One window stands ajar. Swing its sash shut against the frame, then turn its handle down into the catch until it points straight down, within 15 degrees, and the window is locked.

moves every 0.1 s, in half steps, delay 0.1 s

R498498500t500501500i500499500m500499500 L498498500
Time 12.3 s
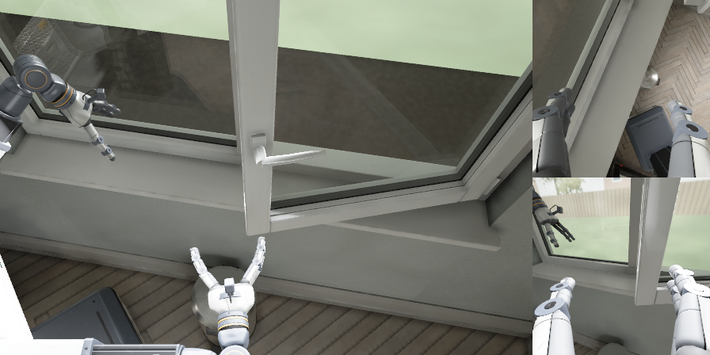C557 R480715343489511599599495512126t500425646i512574647m488574647e461709282 L399717426542591506517499401126t500575645i512426647m488426647e357673407

Rt500497498i500496500m500496500
Rt500498498i500482505m500489503
Rt500499499i500480505m500488503
Rt500502500i500479504m500488502
Rt500503500i500479502m500491501
Rt500503500i500479501m500493500
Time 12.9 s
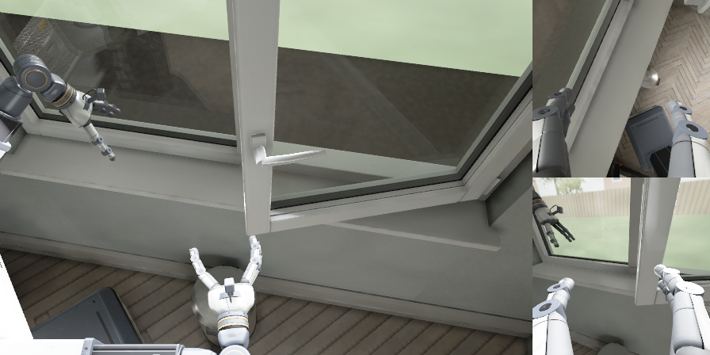C557 R480715344489511599599496512114t500425644i512552652m488560649e461709282 L399717427542591506517499401126t500575645i512426647m488426647e357673407

Rt500504501i500479500m500493500
Rt500506501i500480498m500493499
Rt500508501i500480497m500493499
Rt500509501i500480496m500493499
Rt500510500i500481494m500493498
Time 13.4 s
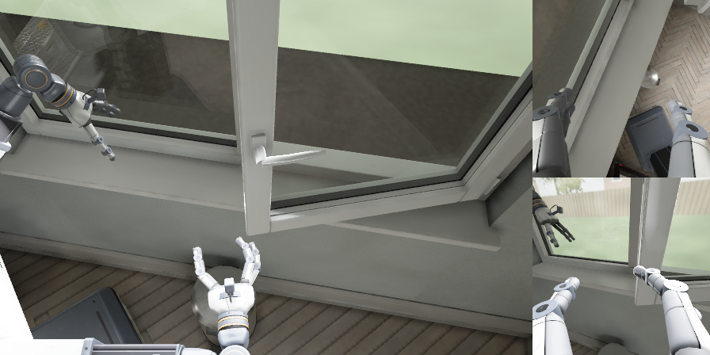C557 R480715344489511599599496512086t500433646i512522650m488549649e461709282 L399717427542591506517499401126t500575645i512426647m488426647e357673407

Rt500510500i500481493m500493498
Ri500482492
Ri500483491m500497499
R498496498i500484490
R498494498i500487490
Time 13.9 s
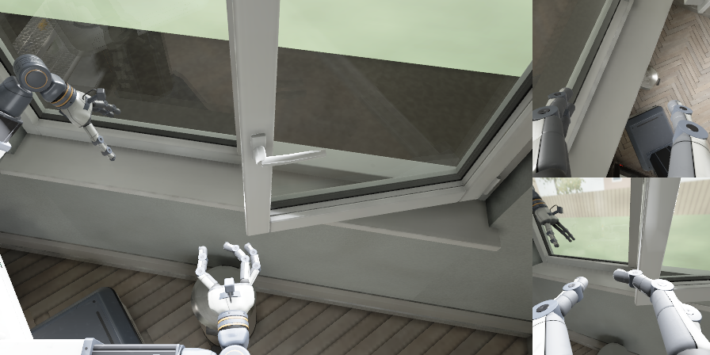C557 R480715344489511599599496512059t500444646i512498641m488542647e461709282 L399717427542591506517499401126t500575645i512426647m488426647e357673407

Ri500490491
Ri500493492
Ri500495493
Ri500497494
R498494498500500498500i500498494
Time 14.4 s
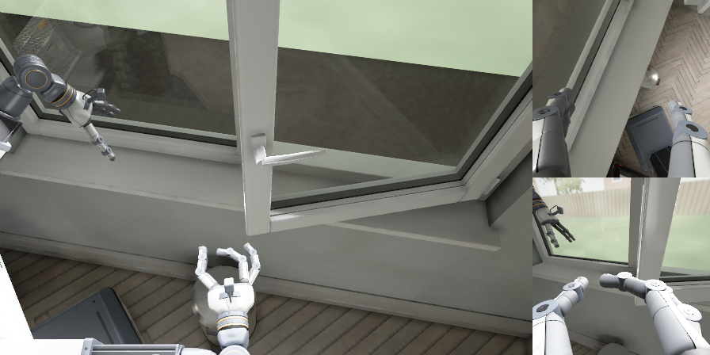C557 R480715343489511599599496512050t500444646i512482627m488541646e461709282 L399717427542591506517499401126t500575645i512426647m488426647e357673407

R503484493500502492500i500498494
R511472485502502483500i500498494
R517458478503504477500i500498494
R522448472503504470500i500499494
R525438468504506464500i500499494
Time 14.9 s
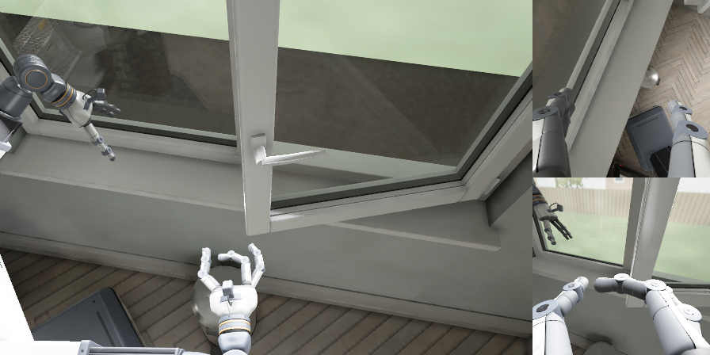C557 R483708340492511599598483509049t500445646i512479618m488541646e462705280 L399717427542591506517499401126t500575645i512426647m488426647e357673407

R529434465504506462500i500499494
R531430464503506460500i500500494
R531432464505508460500t500504499i500500494
R529434467505508460500t500503499i500500494
R528434471505506460500t500502499i500500494
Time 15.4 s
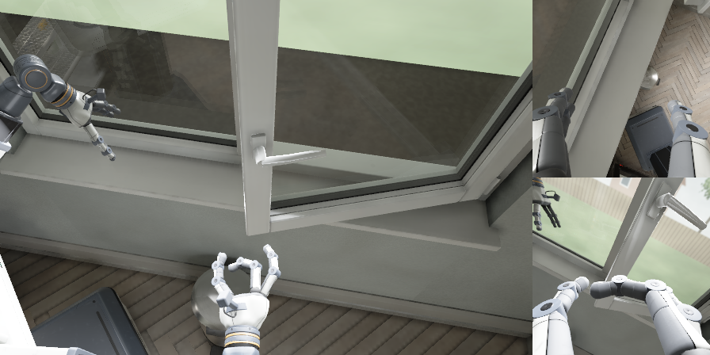C557 R491692331502508600587450503046t500446645i512478609m488541646e465692272 L399717427542591506517499401126t500575645i512426647m488426647e357673407

R529436473503506460500t500502499i500500495
R527438475503506460500t500502499
R526442478505508460500
R526444480505508460500t500502499
R523448484505506460500
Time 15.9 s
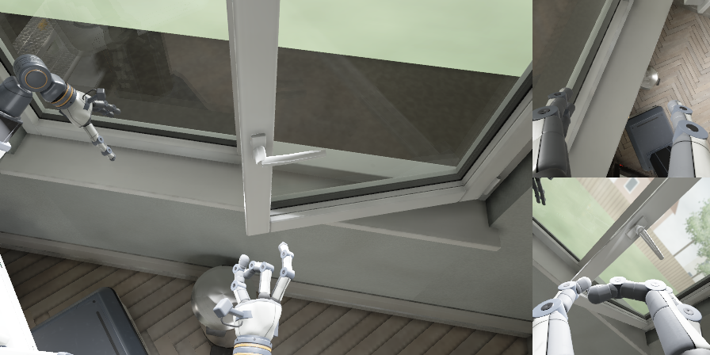C557 R498678325509504600566425497044t500449644i512479603m488541646e469681267 L399717427542591506517499401126t500575645i512426647m488426647e357673407

R522452491503506460500t500502499
R519458496504506462500
R518460500505506460500t500502499
R515466505505506460500t500502499
R512472509506506462500t500503499
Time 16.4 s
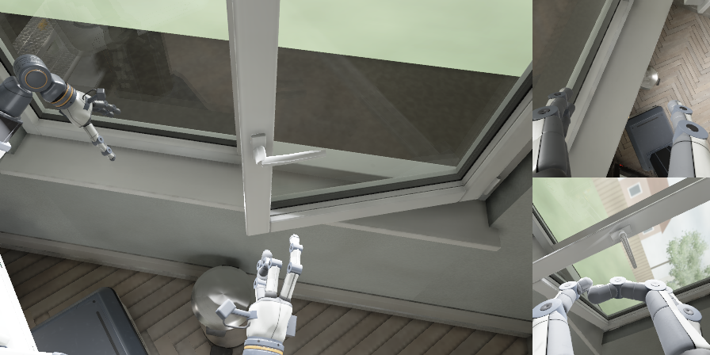C557 R505665323514495599532406490041t500452642i512479603m488541646e472675265 L399717427542591506517499401126t500575645i512426647m488426647e357673407

R509478514504506464500t500503499
R506484517503506469500
R504490516503506477500
R500494510502504483500
R499496506
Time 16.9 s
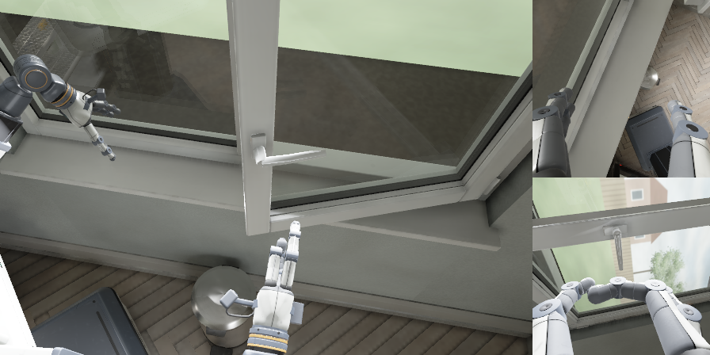C557 R508661327517487598505401486037t500456641i512479603m488541646e473675268 L399717427542591506517499401126t500575645i512426647m488426647e357673407

hold
hold
Rt500499500
R499498504
R507496521
R516496542
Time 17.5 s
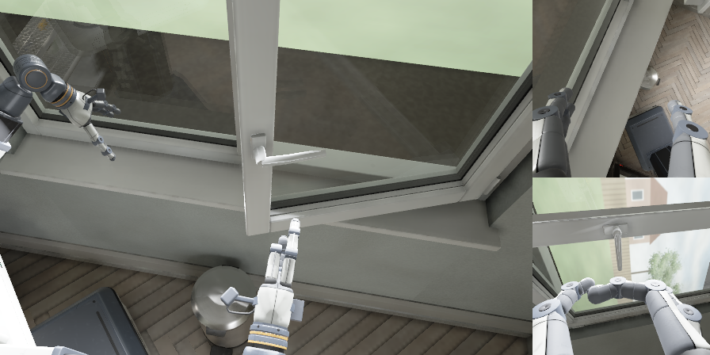C557 R508661328517487598503401486038t500455641i512479603m488541646e473676269 L399717427542591506517499401126t500575645i512426647m488426647e357673407

R523494563
R528494576
R529492582
R527492582
R523492583
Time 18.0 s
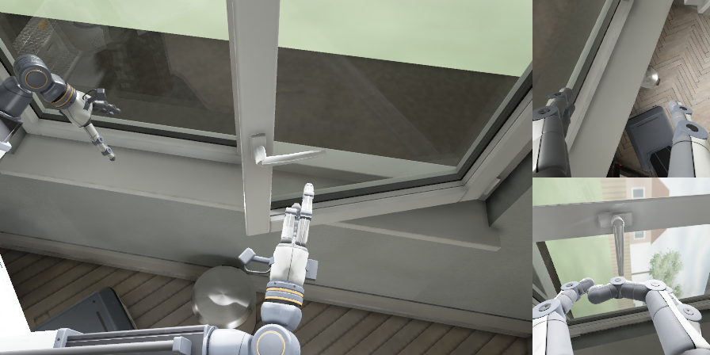C557 R514660344517487598503401486038t500455641i512479603m488541646e480675283 L399717427542591506517499401126t500575645i512426647m488426647e357673407

R521490581
R516490570
R512490553
R506494536
R503494524
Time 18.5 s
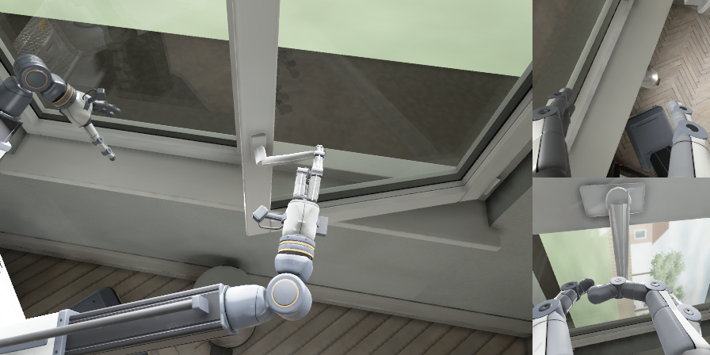C557 R519659363517487598503401486038t500455641i512479603m488541646e485673299 L399717427542591506517499401126t500575645i512426647m488426647e357673407

R502496516
R500494510
hold
R498496500
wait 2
Rt500506499m500488500
Rt500520499m500490502
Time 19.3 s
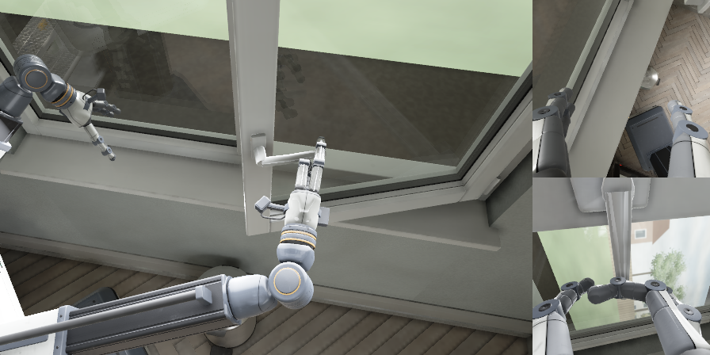C557 R520658367517487598503401486038t500455641i512479603m488541646e486673303 L399717427542591506517499401126t500575645i512426647m488426647e357673407

Rt500524499m500484499
Rt500524497m500484498
Rt500522496m500483497
Rt500521495m500485497
Rt500518496m500486498
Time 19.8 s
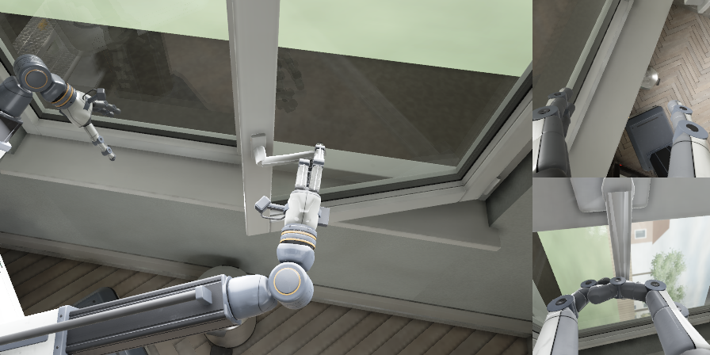C557 R520658367517487598503401486000t500483639i512479603m488521645e486673303 L399717427542591506517499401126t500575645i512426647m488426647e357673407

Rt500518494m500486497
Rt500520491m500485496
Rt500521489
Rt500521489
Rt500521489
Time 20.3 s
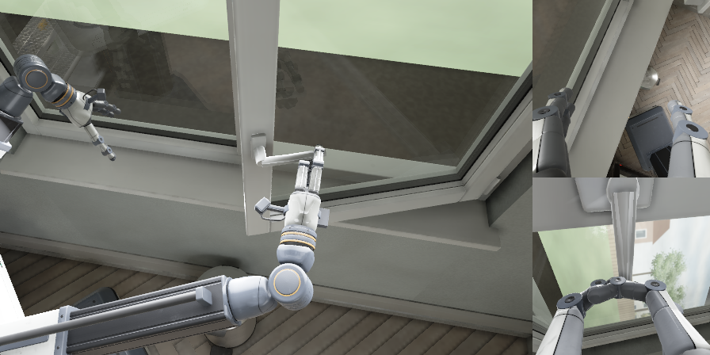C557 R520659367517487598503401486000t500491640i512479603m488519647e486673302 L399717427541591506517499401126t500575645i512426647m488426647e357673407

R497488503
R495488513500502500500
R492488527500504500500
R488486544500508500500
R485486559500512500500
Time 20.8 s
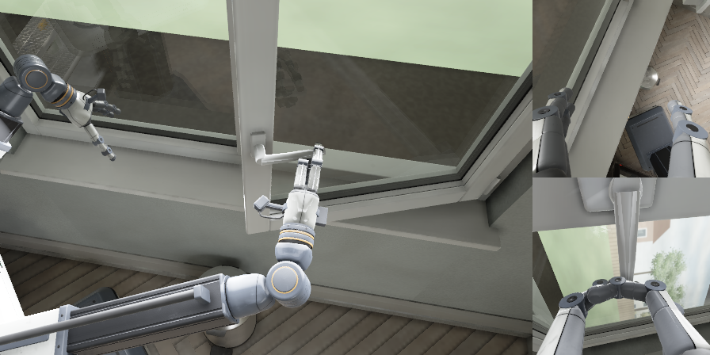C557 R520660369518487597502401487000t500493640i512479603m488521647e485674304 L399717426541591506517499401126t500575645i512426647m488426647e357673407

R483486576500514500500
R483486586500516500500
R486486591502518500500 L498498498
R490486591502520500500
R493486588500520500500
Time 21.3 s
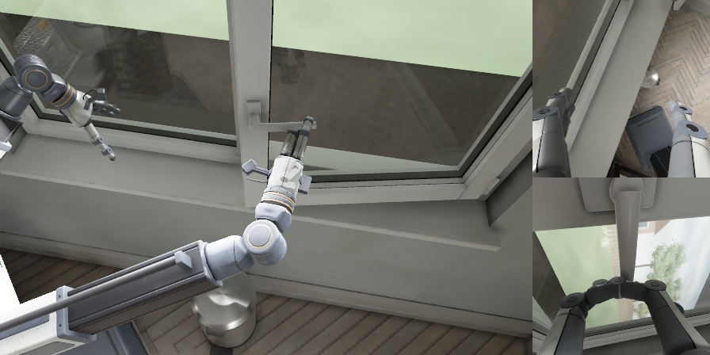C557 R517660387531487594500401486000t500494640i512479603m488521647e475674321 L399717427541591506517499401126t500575645i512426647m488426647e357673407

R496486583500518502500
R499486574500516502500
R500486562502514500500
R502486545502512500500
R503486530500508500500
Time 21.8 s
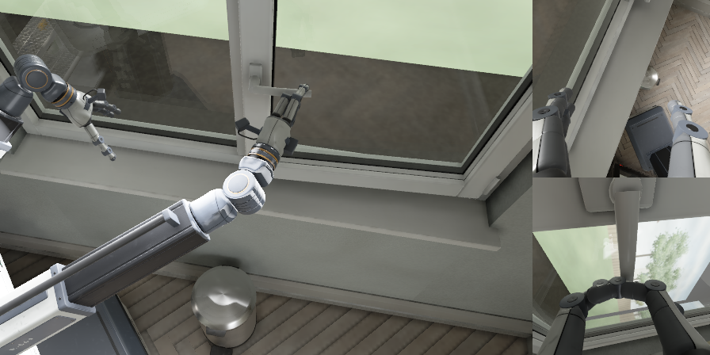C557 R516660408544487589498401487000t500493640i512479603m488521648e468674341 L399717427541591506517499401126t500575645i512426647m488426647e357673407

R502486518500506500500
R501486512
R502486510502504502500
R502486508
R502486508500504500500
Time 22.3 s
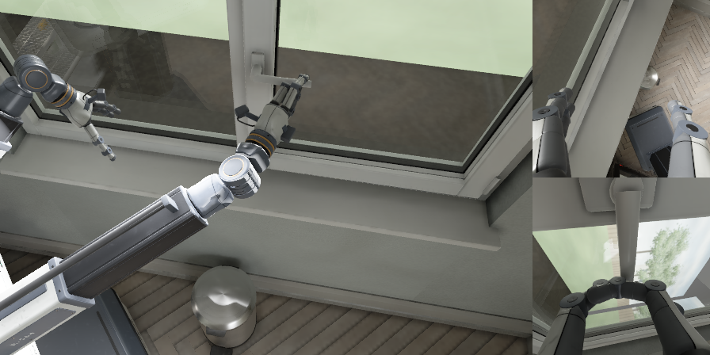C557 R516660414548487587498401487000t500494640i512479603m488521648e466674348 L399717427542591506517499401126t500575645i512426647m488426647e357673407

R502486508
R502486518500504500500
R503484524502504500500
R500484518
Rt500515491i500503507m500488495
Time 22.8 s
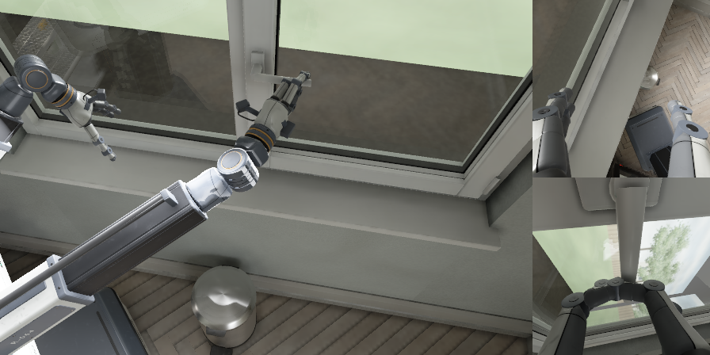C557 R517660416551487585497401487000t500496639i512477599m488518647e466674351 L399717426541591506517499401126t500575645i512426647m488426647e357673407

Rt500514492i500505511m500489496
R499490513t500513493i500508513m500490496
R497492513498504502500t500512494
R496498511501504512500i500508513
R494508512503502522500t500511495i500508513
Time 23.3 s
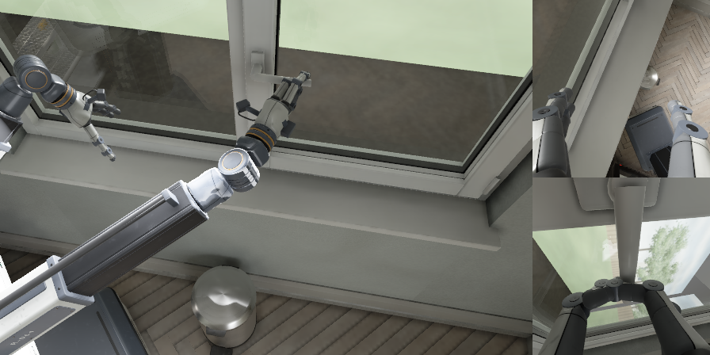C557 R517659416550486585497401486000t500496640i512476598m488516646e466674351 L399717426541591506517499401126t500575645i512426647m488426647e357673407

R492520510505502532500
R488532511505502538500
R485540514505502542500t500506497i500499504m500481494
R485546514504502544500t500501500i500497503m501474492
R482550512504502546500t500503498i500495501m500472493
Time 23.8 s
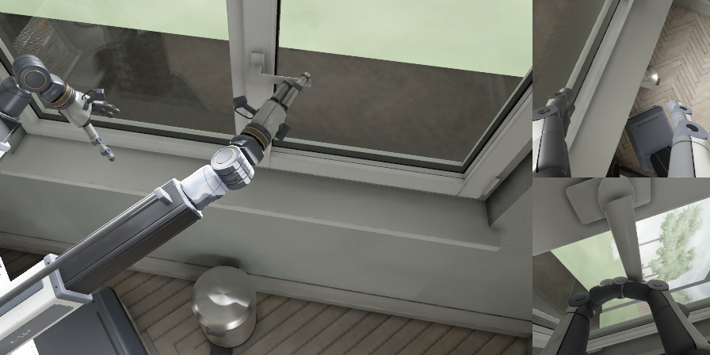C557 R515663417552494585518403482000t500503637i512481603m488532650e463673352 L398717426542591506517499401126t500575645i512426647m488426647e357673407

R478548513504502546500i500494501 L500498502
R473546515506500544500
R469544515506500544500
R464540514506500546500
R460536515506498546500
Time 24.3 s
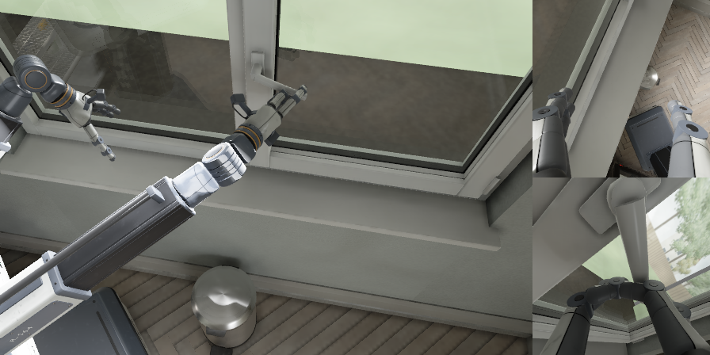C557 R511672418553510585553419476000t500502637i512477602m488535650e459673353 L399717426542591506517499401126t500575645i512426647m488426647e357673407

R457532518506498544500
R453530519506500544500
R451524517506500544500
R447520518506498544500
R445516521506498544500
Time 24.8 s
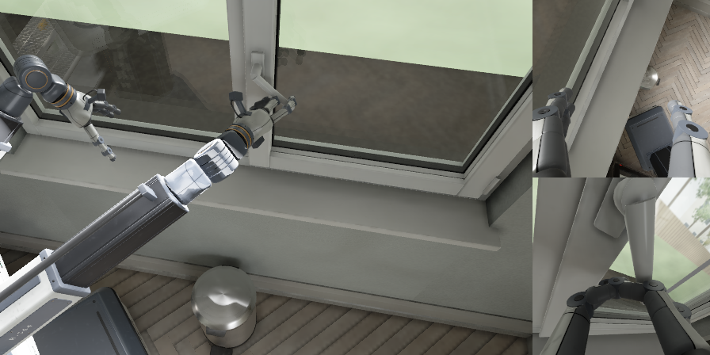C557 R504678420547522586578445471000t500502637i512477602m488536650e456671354 L399717426541591506517499401126t500575645i512426647m488426647e357673407

R441510522506498544500
R441504522506498544500i500502501 L496498501
R439500520506498544500i500504501
R439494520504498544500i500505502
R439488522504498542500i500504503
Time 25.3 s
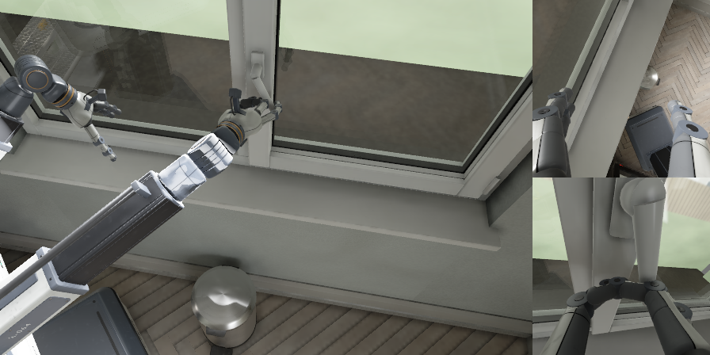C557 R495680422536532588593478470000t500503637i512479602m488538650e453669354 L399717426541591506517499401126t500575645i512426647m488426647e357673407

R445484521505498538500i500502504
R449482520504498534500i500500506
R455480517502498526500
R460482515500498518500
R476488510498498500500
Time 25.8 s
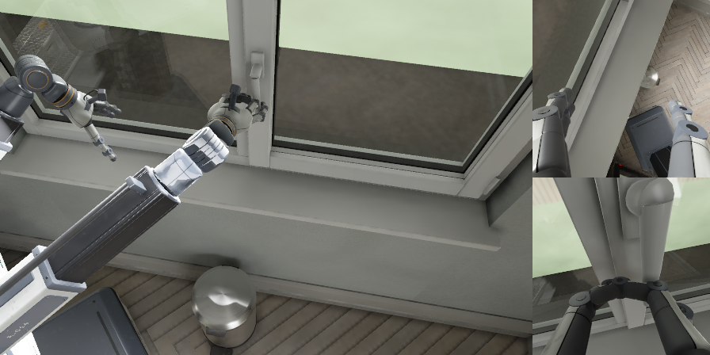C557 R487679423526537589595509469000t500505636i512481602m488540650e452665354 L399717426541591506517499401126t500575645i512426647m488426647e357673407

R489496505494498485500
R500500502492498473500
R508502498491498471500
R506500501493500479500 L496498501
R502498502
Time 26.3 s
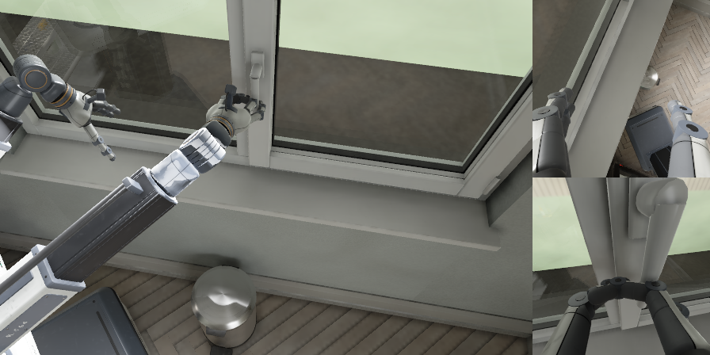C557 R488680423530535589595495470000t500504636i512479602m488530649e451667354 L399717426542591506517499401126t500575645i512426647m488426647e357673407

hold
hold
Rt500498500i500500501m500506500
Rt500488501i500500502m500520501
Rt500486503i500501504m500520501
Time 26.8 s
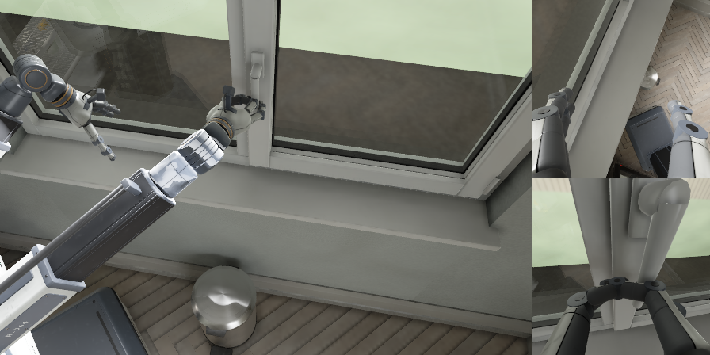C557 R488680423532534588595491469000t500502637i512478602m488529649e450667354 L399717427542591506517499401126t500575645i512426647m488426647e357673407

R498496502t500471512i500501505m500520500
Rt500471511i500502505m500515500
Rt500469508
Rt500467503i500503502m500507501 L500498498
Rt500469499i500503499m500506500
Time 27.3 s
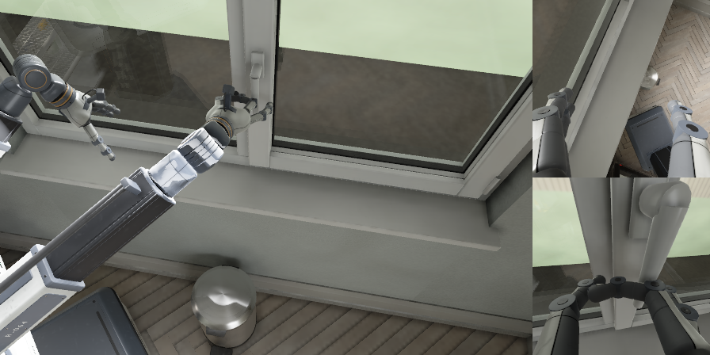C557 R488680423532535588595491469034t500465649i512478605m488554651e450667354 L398717427542591506517499401126t500575645i512426647m488426647e357673407

Rt500473498i500503497m500506500
Rt500478497i500503497m500506500
Rt500484497m500506500
Ri500501501m500506499
R499498496500500500500i500499505m500507498
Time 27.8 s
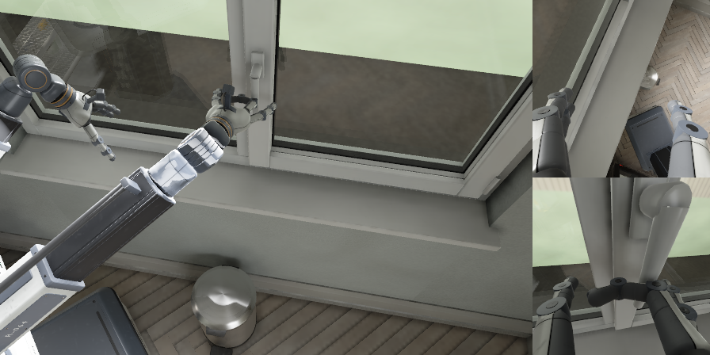C557 R488680423532535588595491469077t500428647i512480599m488564651e450667354 L399717426542591506517499401126t500575645i512426647m488426647e357673407

R496494482t500498499i500498505m500507498
R490492463498498500500i500498504m500506498
R484486440i500499501m500505499
R480484422i500500499m500503498
R476484415
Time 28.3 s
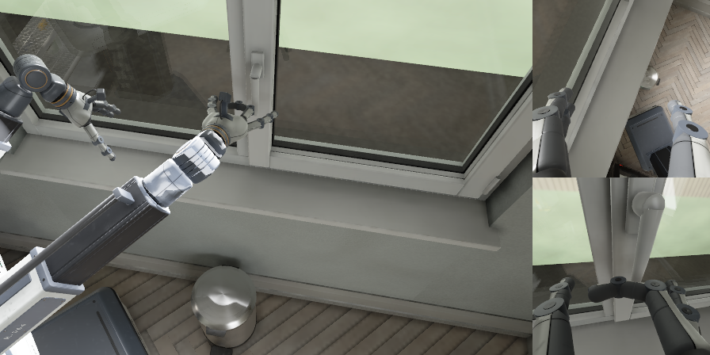C557 R486678414531536588595491470083t500425645i512478605m488572648e449666348 L399717427542591506517499401126t500575645i512426647m488426647e357673407

R477484417
R479486427i500500499m500502499
R482486439
R487488452
R490492465
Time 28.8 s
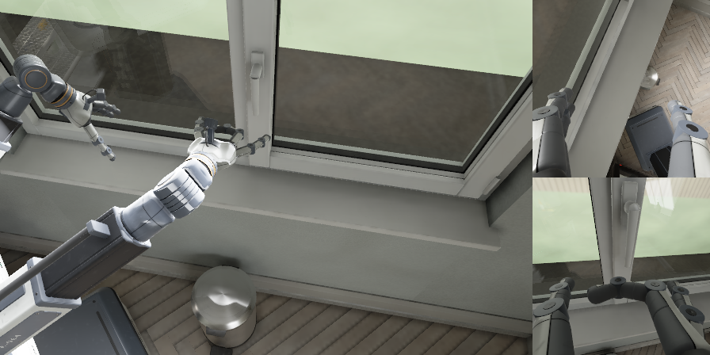C557 R481675395531536588595491470084t500425645i512479603m488574647e443664331 L399717426542591506517499401126t500575645i512426647m488426647e357673407

R494494481
hold
hold
hold
Rt500503500i500542541m500496500
Rt500500501i500589546m500499500
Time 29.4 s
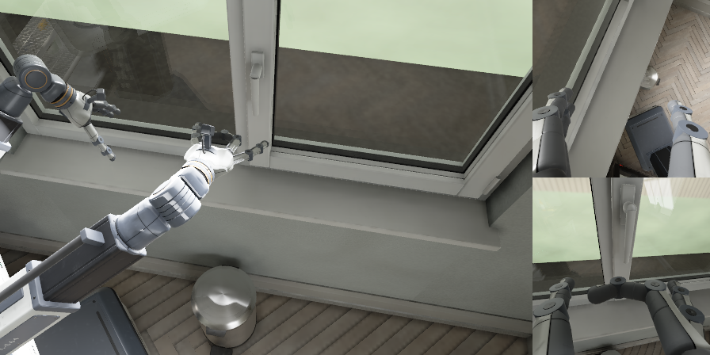C557 R481675392531536588595491470084t500425645i512479604m488574647e442663327 L399717426542591506517499401126t500575645i512426647m488426647e357673407

Rt500499500i500591537m500501500
Ri500558511
Ri500525496m500501500
Ri500512496
hold
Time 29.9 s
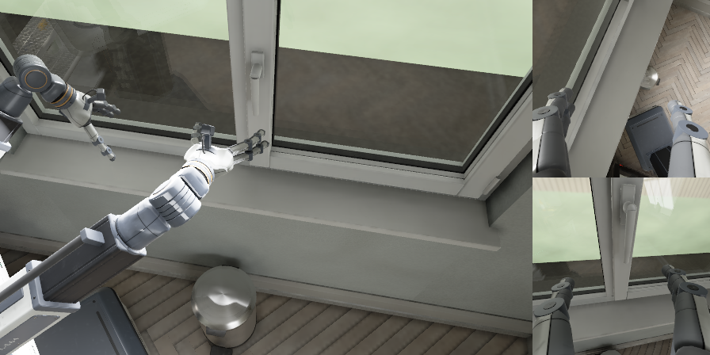C557 R481675392531536588595491470126t500425645i512566649m488574647e442663327 L399717426542591506517499401126t500575645i512426647m488426647e357673407

Ri500506498
hold
hold
hold
hold
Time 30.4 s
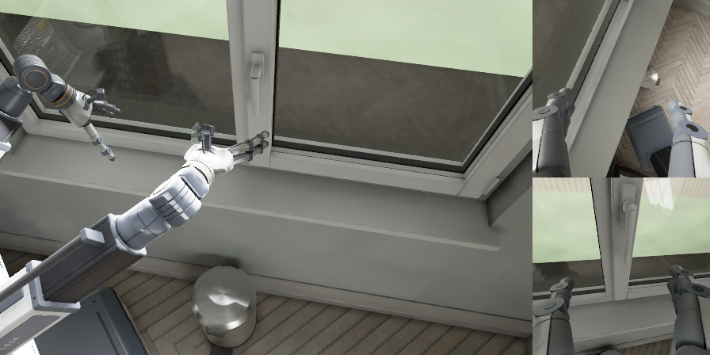C557 R481675392531536588595491470126t500424645i512574647m488574647e442663327 L399717426542591506517499401126t500575645i512426647m488426647e357673407

hold
hold
hold
hold
hold
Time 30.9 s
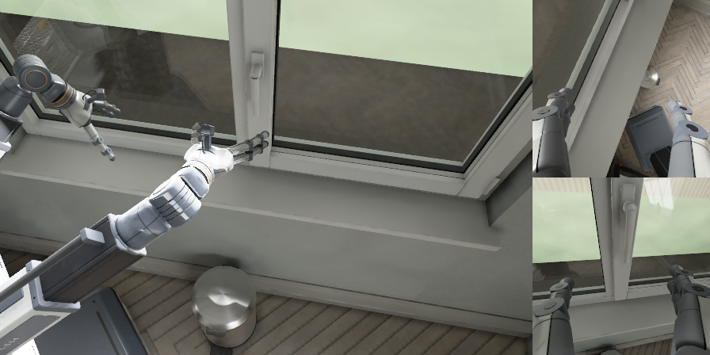C557 R481675392531536588595491470126t500424645i512574647m488574647e442663327 L399717426542591506517499401126t500575645i512426647m488426647e357673407

done
